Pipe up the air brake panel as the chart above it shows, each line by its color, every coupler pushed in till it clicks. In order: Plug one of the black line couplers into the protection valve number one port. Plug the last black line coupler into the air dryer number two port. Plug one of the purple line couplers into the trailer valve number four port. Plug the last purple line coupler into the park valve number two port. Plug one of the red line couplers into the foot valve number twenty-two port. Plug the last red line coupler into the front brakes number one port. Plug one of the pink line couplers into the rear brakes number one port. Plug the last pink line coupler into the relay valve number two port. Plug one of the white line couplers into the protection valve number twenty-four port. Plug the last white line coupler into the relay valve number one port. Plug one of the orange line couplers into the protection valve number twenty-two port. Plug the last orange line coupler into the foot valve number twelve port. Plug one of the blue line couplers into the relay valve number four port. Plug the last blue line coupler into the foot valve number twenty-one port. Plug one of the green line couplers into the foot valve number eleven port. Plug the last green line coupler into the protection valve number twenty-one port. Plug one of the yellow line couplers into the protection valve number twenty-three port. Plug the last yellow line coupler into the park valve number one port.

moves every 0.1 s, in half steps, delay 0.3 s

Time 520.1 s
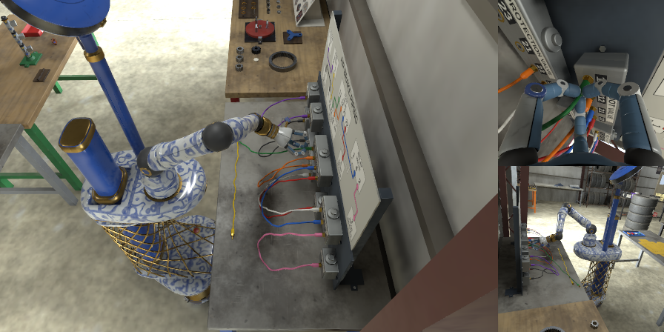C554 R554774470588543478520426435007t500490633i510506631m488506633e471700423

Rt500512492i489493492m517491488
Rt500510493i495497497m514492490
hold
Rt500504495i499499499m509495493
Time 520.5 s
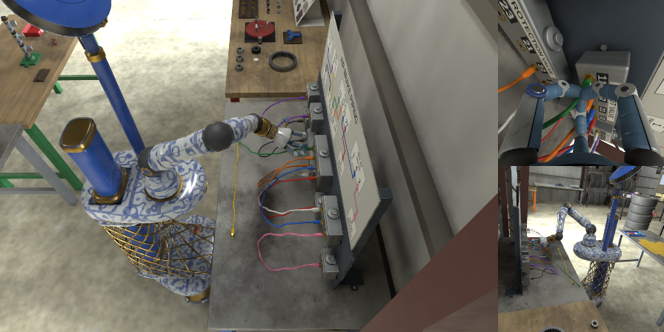C554 R554774469588543478520427435002t500492633i505504628m490506633e471700423

Rt500494498i507503502m500501497
Rt500488500i512506504m493505499
Rt500487501i513507505m491506500
Rt500492501i511506505
Ri504503502
Ri501501500m499500500
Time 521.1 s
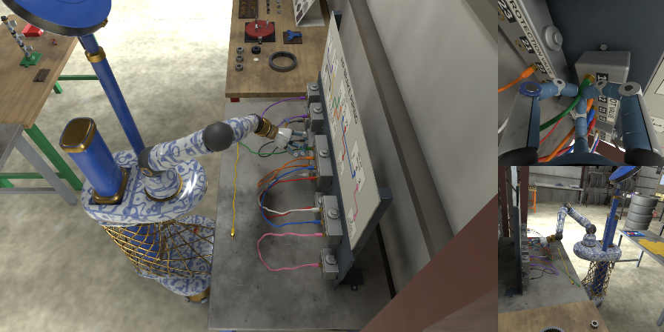C554 R554774469588543478519427435020t500481633i515508631m485509632e471700423

R496498502
R484490503t500501500
R468480507
R456468510e478472501
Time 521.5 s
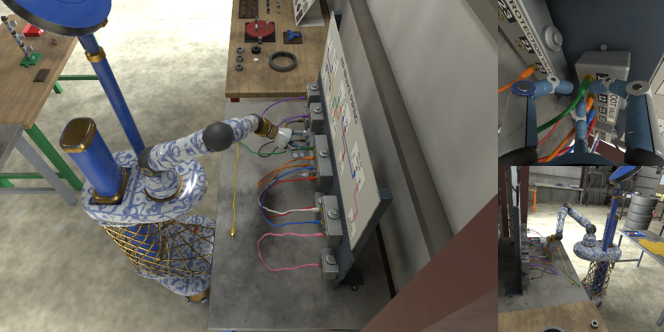C554 R554774469588543478520427435028t500478633i519511632m481511632e471700423

R449464513499498498500e474468500
R442474523499492487500e482476508
R439488535500482476500e495492513
R437514551506468484500e501500502
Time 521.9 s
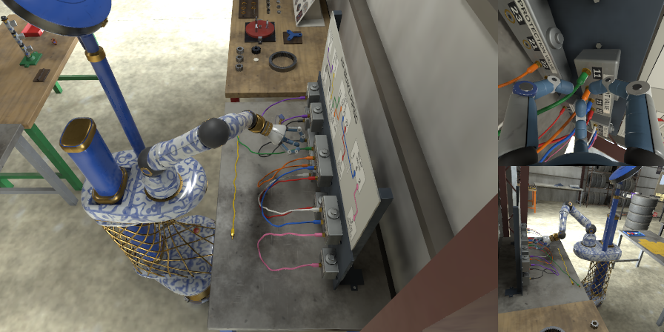C554 R545769472588542479520426435027t500479633i519511632m481511632e467694424

R436534563512456502500e502504484
R436544569511450515500e501506471
R437546571509448520500e498508466
R437546571506448524500e498510466
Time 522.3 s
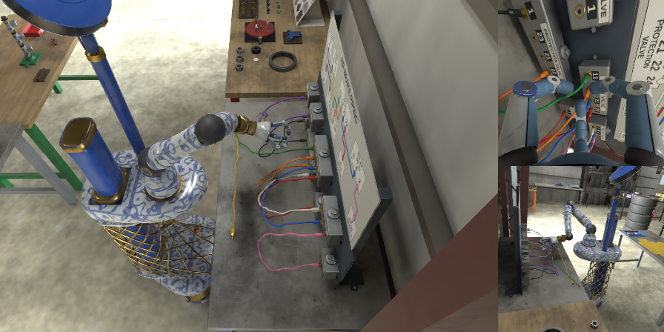C554 R532770483594534500527427437027t500479633i519511632m481511632e466693424

R437546571503448527500e500512470
R438546573501448528500
R438546573499448527500
R438546573494450527500
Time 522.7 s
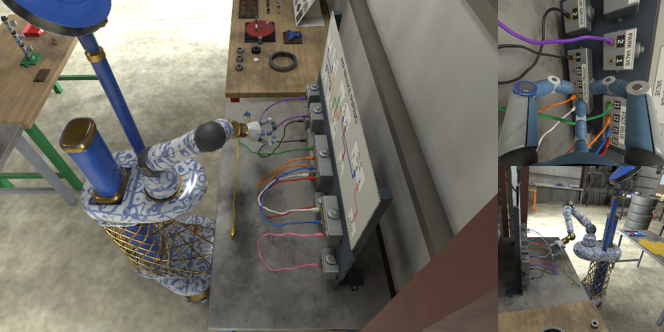C554 R517782501578550538563438453027t500479633i519511632m481511632e466695418

R439546575491450526500
R439548575485450526500
R441548574481450526500
R442544571474454526500
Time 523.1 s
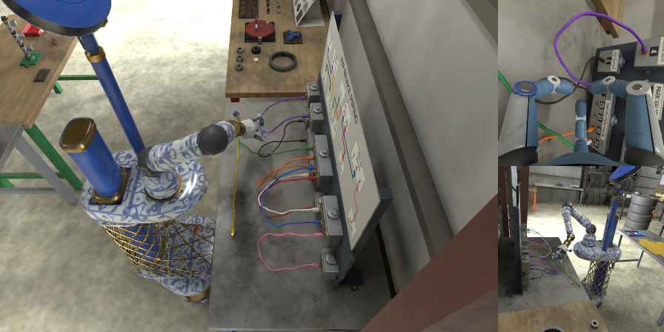C554 R503793518550564558585450483027t500479633i519511632m481511632e468698420

R444542568471458524500
R451534563469462518500
R459526557469468514500
R462522554469472509500e419492649
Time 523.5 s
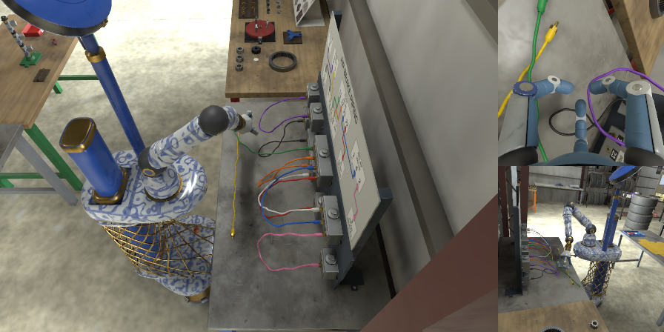C554 R492802532521579557592464516027t500479633i519511632m481511632e465691444

R461532550468472507500
R465542544467474504500
R476542530477484501500
R486538513488494498500
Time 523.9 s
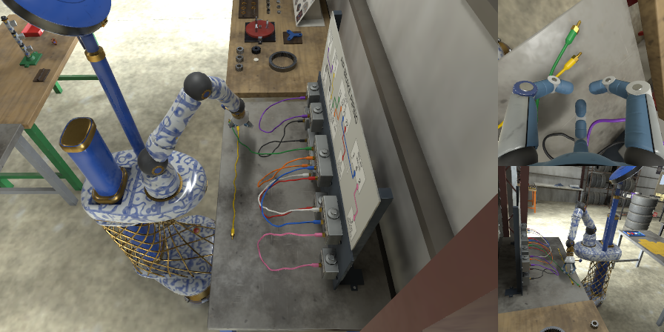C554 R482810545500592538587481546027t500479633i519511632m481511632e451689476

R496524502
hold
hold
hold
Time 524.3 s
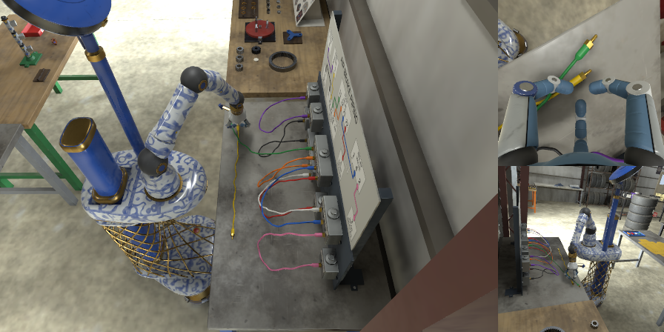C554 R480816547499595531584484551027t500479633i519511632m481511632e447695487

R500510509494496501500
R497524519489494500500
R497530523487494499500
R499530522488496497500
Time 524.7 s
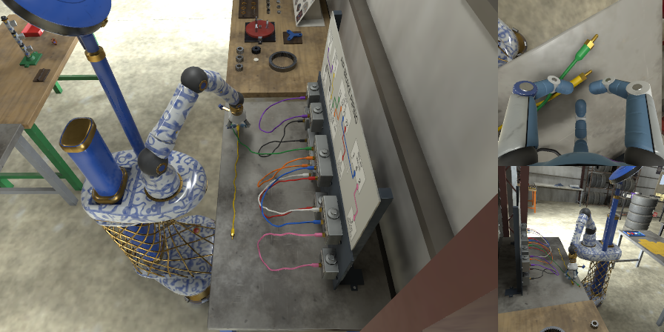C554 R479817548498596529584485553027t500479633i519511632m481511632e447696488

R503526516492500497500
R507522510497504499500
R515512504500508500500
R519504503500512500500
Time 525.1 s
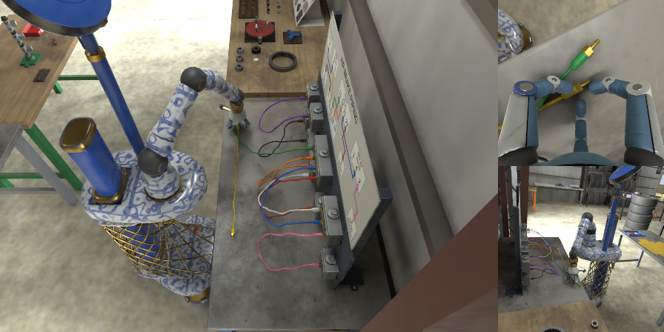C554 R479823553498598521582490556027t500479633i519511632m481511632e444703497

R521500504500514500500
R520502502500514500500
R522500501499514498500
R522500501501514497500
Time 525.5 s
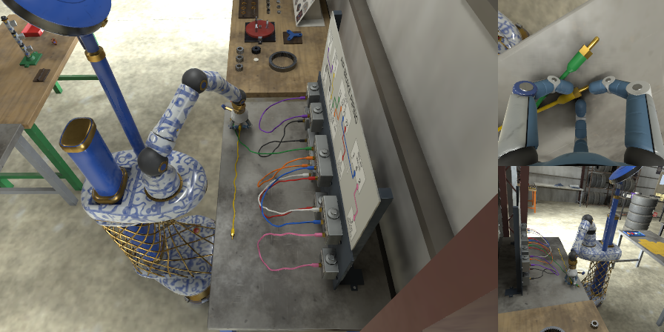C554 R483825553499598520586490549027t500479633i519511632m481511632e445706498

R520496502502514499500
R516490502502510499500
R501476502502500499500
R482464499504488498500
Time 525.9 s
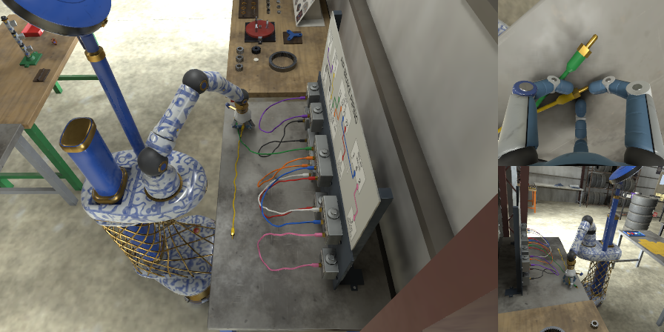C554 R487825554502598521591490540027t500479633i519511632m481511632e445707499

R467470499506478499500
R458484499512472502500
R454492500514468503500
R454494498516468502500
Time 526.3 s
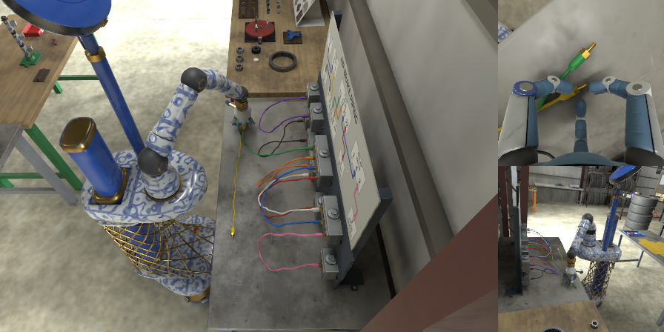C554 R483819554500597525587487548027t500479633i519511632m481511632e444702496

R456494499515470504500
R463496501513474505500
R474496500511480504500
R480498500505486502500
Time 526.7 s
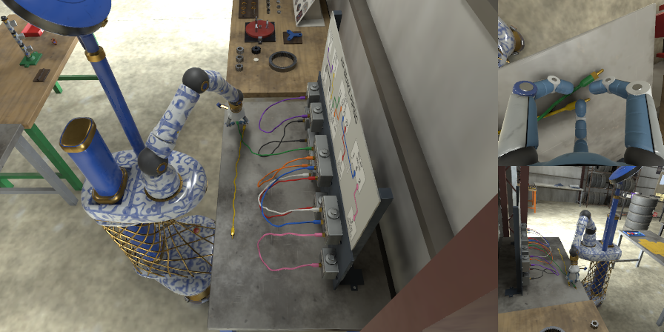C554 R474817554493594534574482565027t500479633i519511632m481511632e449698488

R489498500503492501500
hold
hold
R512500502501504502500
